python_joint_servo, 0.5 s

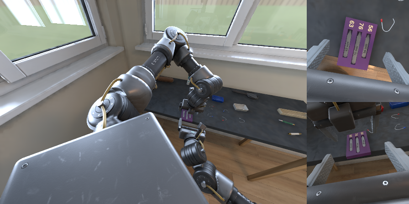R joints 56 -11 -107 98 33 -63 -130, 418 281 839, 63 71 -31, 74 -67 0, 99. L joints 109 39 -127 125 -77 -20 42, 481 365 819, 27 30 -91, 74 -67 0, 104. Torso joints 629. Camera 86 74 1328, 31 64 -70, 90 -43 0
right.servo_j([0.978, -0.196, -1.861, 1.712, 0.577, -1.091, -2.276])
right.gripper.move(0.099)
left.servo_j([1.899, 0.681, -2.215, 2.181, -1.345, -0.350, 0.725])
left.gripper.move(0.104)
torso.move(0.629)

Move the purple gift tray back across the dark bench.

right.servo_j([1.150, -0.196, -2.047, 1.953, 0.973, -1.285, -2.428])
